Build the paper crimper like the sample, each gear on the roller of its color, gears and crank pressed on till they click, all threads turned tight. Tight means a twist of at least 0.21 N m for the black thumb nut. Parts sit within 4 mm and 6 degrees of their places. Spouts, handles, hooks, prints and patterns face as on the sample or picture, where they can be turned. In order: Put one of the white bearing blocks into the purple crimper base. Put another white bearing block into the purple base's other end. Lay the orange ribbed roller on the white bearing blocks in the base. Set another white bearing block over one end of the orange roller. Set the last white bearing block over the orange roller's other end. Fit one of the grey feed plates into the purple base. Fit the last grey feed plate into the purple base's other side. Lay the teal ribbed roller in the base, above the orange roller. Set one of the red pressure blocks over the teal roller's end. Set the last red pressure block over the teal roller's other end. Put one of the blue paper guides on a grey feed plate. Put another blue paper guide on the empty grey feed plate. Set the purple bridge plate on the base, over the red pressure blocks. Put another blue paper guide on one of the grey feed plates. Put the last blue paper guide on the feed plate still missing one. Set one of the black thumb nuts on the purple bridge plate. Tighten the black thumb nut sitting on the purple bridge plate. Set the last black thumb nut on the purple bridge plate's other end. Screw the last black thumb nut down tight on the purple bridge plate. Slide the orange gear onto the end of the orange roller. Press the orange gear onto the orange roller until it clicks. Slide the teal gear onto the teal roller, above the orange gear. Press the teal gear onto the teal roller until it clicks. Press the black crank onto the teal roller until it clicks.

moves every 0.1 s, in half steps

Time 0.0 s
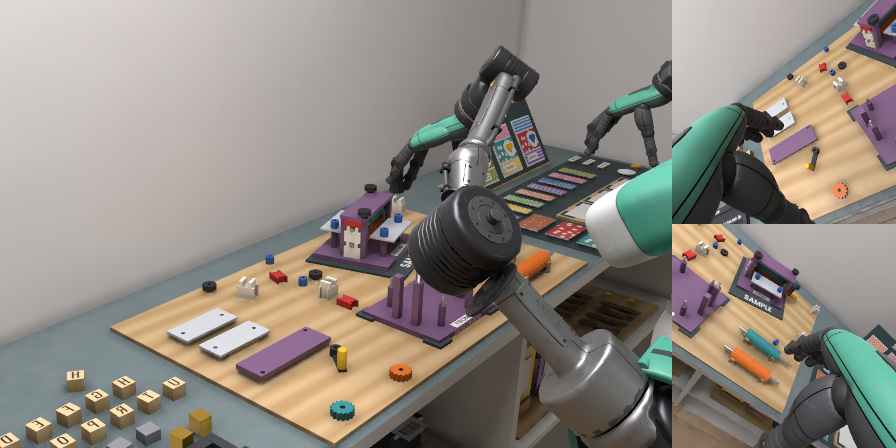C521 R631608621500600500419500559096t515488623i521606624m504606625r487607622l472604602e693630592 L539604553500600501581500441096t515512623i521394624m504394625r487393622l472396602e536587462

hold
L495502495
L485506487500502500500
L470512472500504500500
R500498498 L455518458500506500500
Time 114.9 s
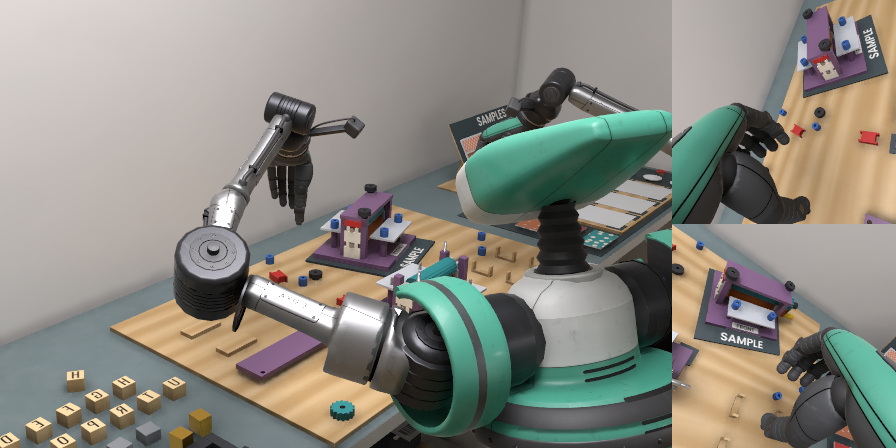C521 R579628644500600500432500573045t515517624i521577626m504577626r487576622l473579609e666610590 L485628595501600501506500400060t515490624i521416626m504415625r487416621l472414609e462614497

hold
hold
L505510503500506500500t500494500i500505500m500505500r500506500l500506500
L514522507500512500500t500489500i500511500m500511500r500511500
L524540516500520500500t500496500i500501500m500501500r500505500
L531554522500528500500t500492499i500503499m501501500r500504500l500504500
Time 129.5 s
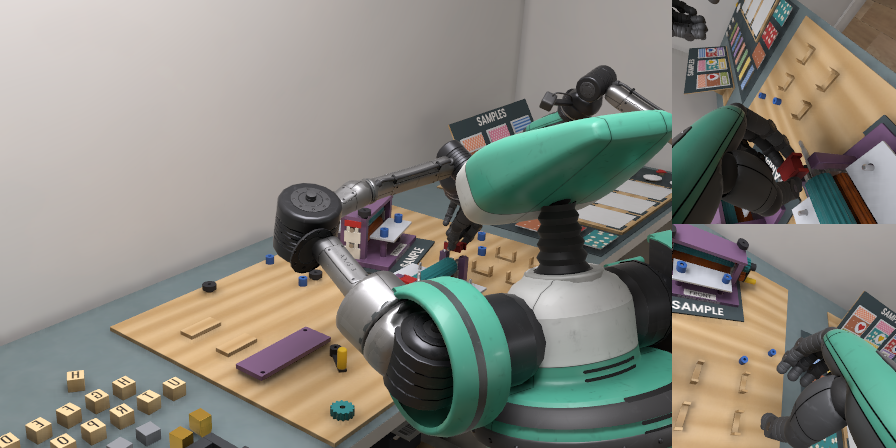C521 R602627654500600499445501584045t515517624i521577626m504577626r487576622l473579609e675615586 L559652621474594522436500423019t515470624i521437625m504437626r488443622l472440609e491613539

hold
hold
L500500502502500502500
L500502502507500505500
L502506500507500505500
L500508500507500505500
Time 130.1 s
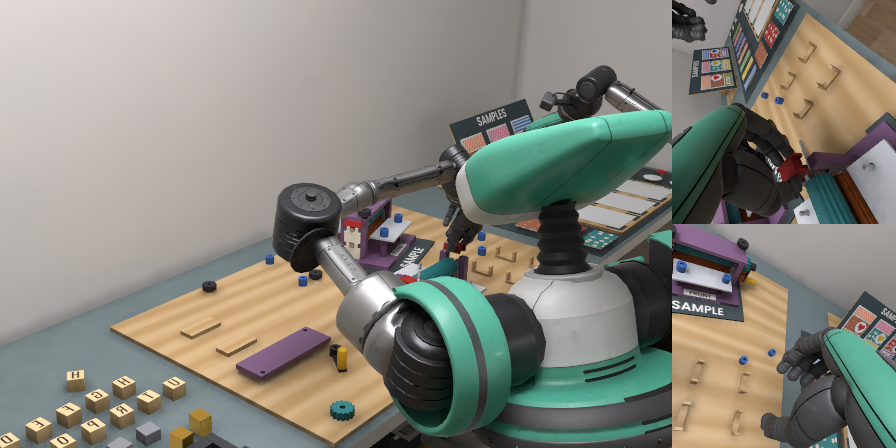C521 R602627654500600499445501584045t515517624i521577626m504577626r487576622l473579609e675615586 L559653621471592525436501423019t515470624i521437625m504437626r488443622l472440609e491613538

L500508500
L500508500
L500510500
L500510500t501493498i500504499m500503499
L500510498t500498500i500501500m500501500e500500500
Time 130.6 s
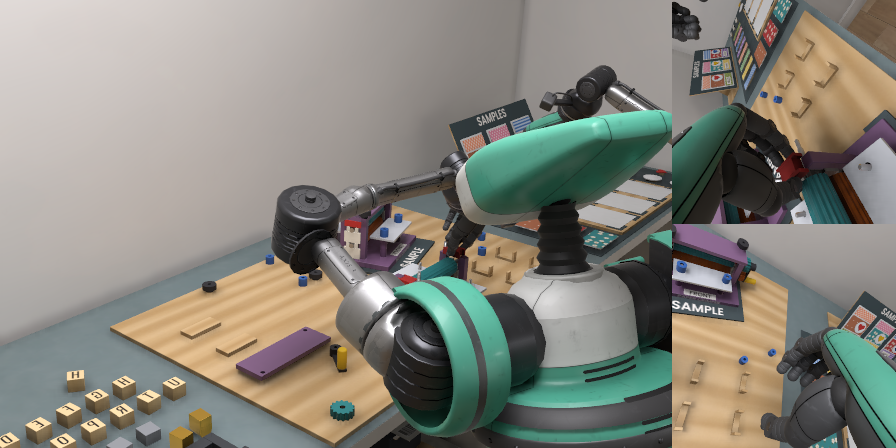C521 R602627654500600499445501584045t515517624i521577626m504577626r487576622l473579609e675615586 L559655621471592527436502423019t516471624i521437625m504437626r488443622l472440609e491614539

L500510498t500501500i500499500m500499500r500499500l500499500e500496498
Lt500501500i500499500m500498500r500498500l500498500
Lt500502500i500498500m500498500r500497500l500497500
Lt500503500i500498500m500498500r500497500l500497500
Lt501506500i500495500m500494500r500493500l500493500
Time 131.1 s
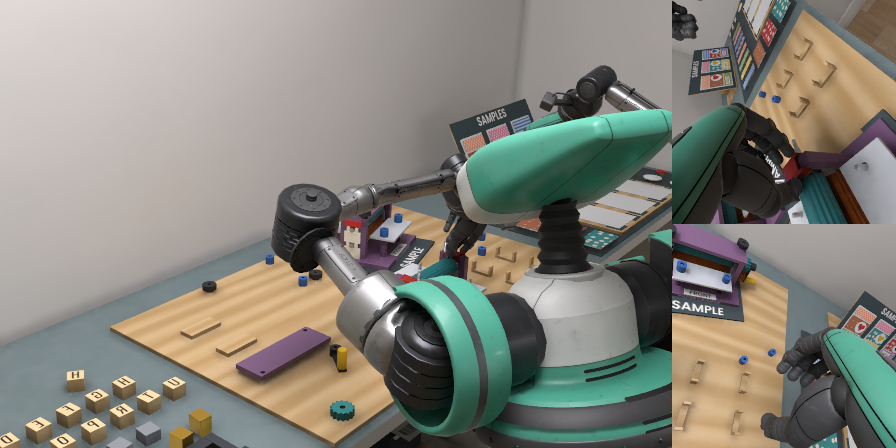C521 R602627654500600499445501584045t515517624i521577626m504577626r487576622l473579609e675614586 L559656621470592527436502423023t514472624i521434625m504434626r488439622l472437609e491613538

Lt501507501r500489500l500490500
Lt501508501l500491500
Lt501507501
L500500500t502506500m500500499
L500492500t502505500
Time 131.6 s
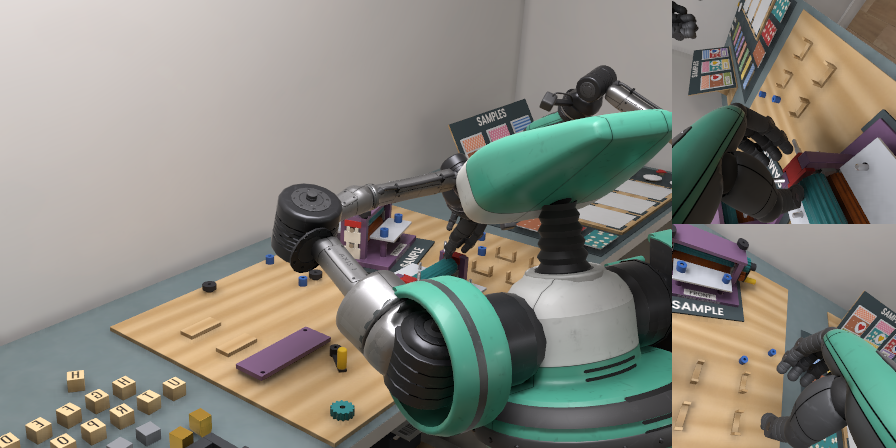C521 R602627654500600499445501584045t515517624i521577626m504577626r487576622l473579609e675614586 L559656621470592527436502423035t515479624i521430626m504429625r488429622l472427609e491613538

L500480500
L500462498t500500501
L500452498t499497500
L500456500t499496500
L500468500
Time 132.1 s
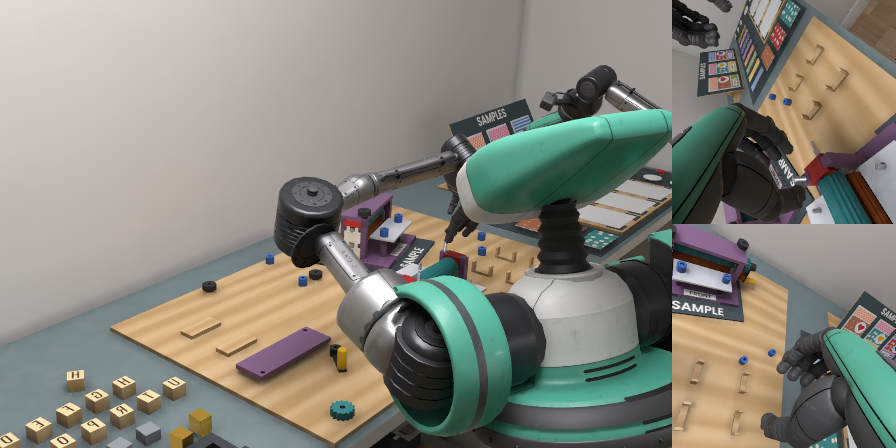C521 R602627654500600499445501584045t515517624i521577626m504577626r487576622l473579609e675614586 L559647621471592527436502423034t515479624i521430626m504429625r488429622l472427609e491611538

L500482500t500498500
hold
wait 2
Lt500501500i500498500m500501500
Lt500508502i499489502m500508496r500505497l501501500
Lt500520501i497477501m501522479r501522485l503514496
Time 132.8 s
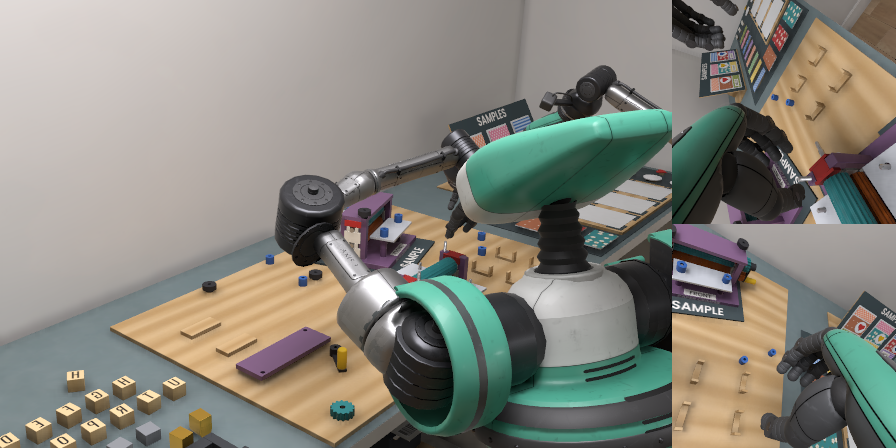C521 R602627654500600499445501584045t515517624i521577626m504577626r487576622l473579609e675614586 L559645621471592527436502423036t515479625i521426626m504431624r488430621l472427609e492610538

Lt500529499i495471498m502526459r501528467l507531480
Lt500527497i495476496m502518460r502524454l506531462
Li497487497r501508464l505517458
Lm500500488r500502479l501504472
Lm500500495r500500493l500500490
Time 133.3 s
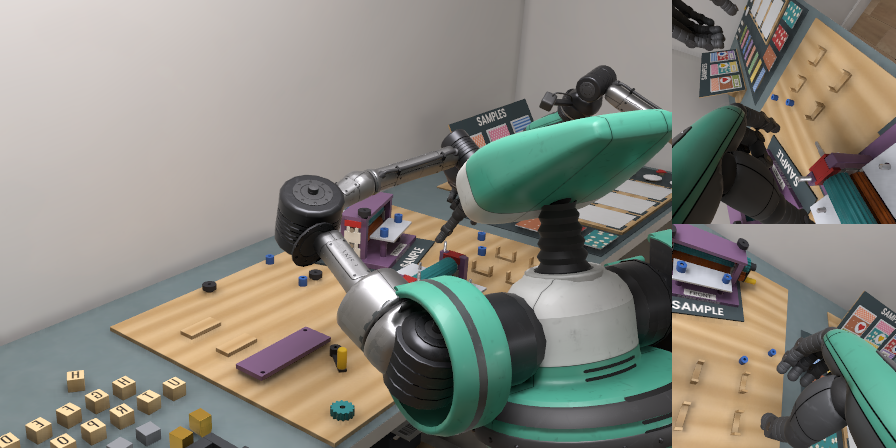C521 R602627654500600499445501584045t515517624i521577626m504577626r487576622l473579609e675614586 L559645621471592527436502423071t515512623i515394624m506457578r490460570l479461564e492610538

Lm500499497r500500498l500500498
L496500501500498498500t500495502i500511502r501500498l500500498
L489502504501494496500t500490502i500516502
L475506509502488491500t500489501i500516501r500500499
L458510515501482487500t500488500i500511500
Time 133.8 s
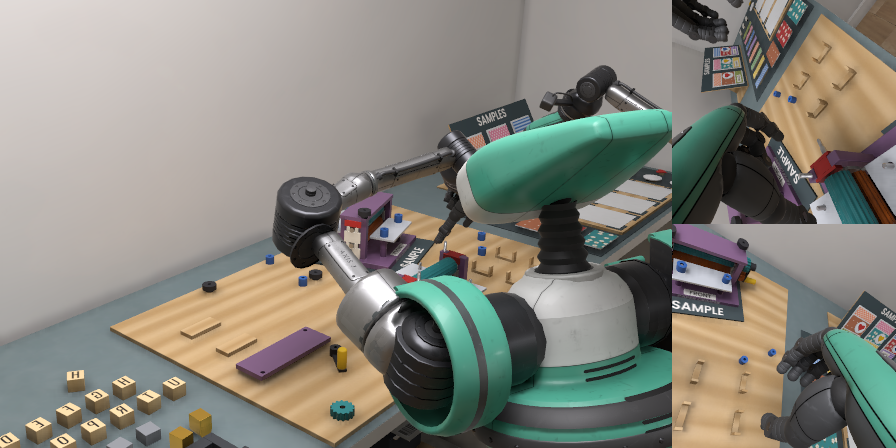C521 R602627654500600499445501584045t515517624i521577626m504577626r487576622l473579609e675614586 L557646622472592526439504421055t515503625i515410626m506456575r490460566l479461560e490611537

L445512522501476484500t500490500i500511500e474508483
L436514526502470481500t500489500i500512500e474512485
L432514526504468479500t500488500i500511500e472516483
L430518527503468477500t500490500
L428514529504468479500t500490500i500506500
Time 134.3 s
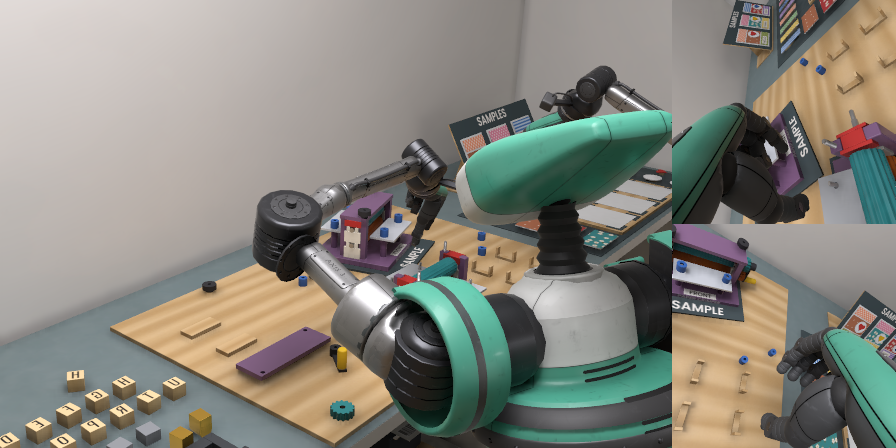C521 R602627654500600499445501584045t515517624i521577626m504577626r487576622l473579609e675615586 L541650629483596522463514408030t515486625i515426626m506456575r490460566l479461560e483615533

L430518527502468479500t500491500
L430516527502468479500t500500499i500504499m500500499r500500499l500500499
L430516527504468479500t501495499i501509498m500500498r500499498l500499498
L430516527504468479500t500497500i499500500m500501500r500499500l500500499
L430516527504468479500t500496500i500502500m500501500e488516492
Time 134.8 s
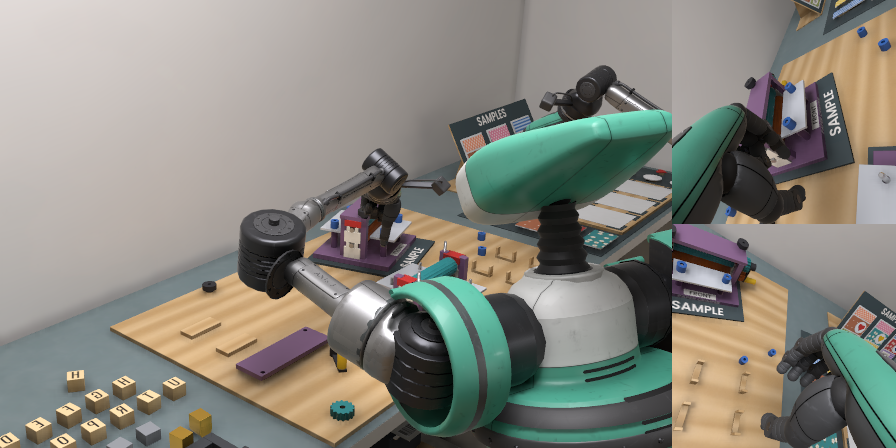C521 R602627654500600499445501584045t515517624i521577626m504577626r487576622l473579609e675615586 L524654636495598521493521402018t515478624i516434625m506457573r490459565l478461559e478621530

L430516527502468479500t500501500i499496501m500500501r500500501e490514492
L430516527502468479500t500499500l501500501e493514495
L430518525504468479500
L430516525504466479500t500499500
L432518526504468479500
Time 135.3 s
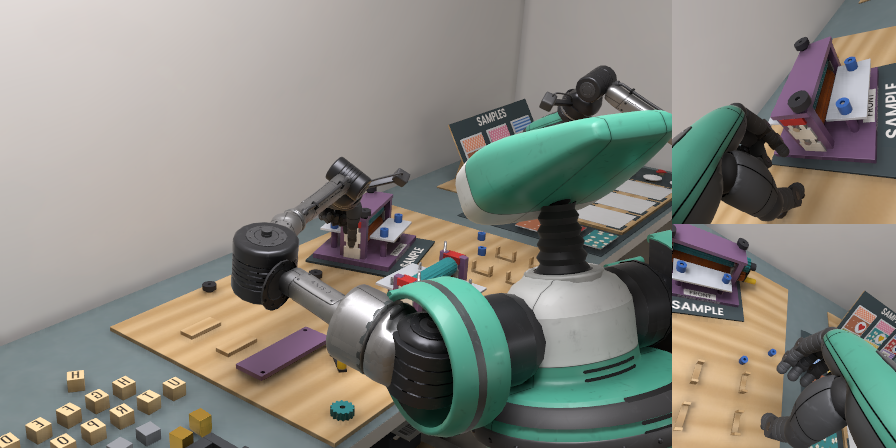C521 R602627654500600499445501584045t515517624i521577626m504577626r487576622l473579609e675615586 L506659643508597523525521405018t515477624i515430625m506457574r490459566l479461560e476625529

L432518526504468479500
L432518526504468479500
L430516525502468479500
L432516524502468479500e511510512
L430516525504468479500e513508514
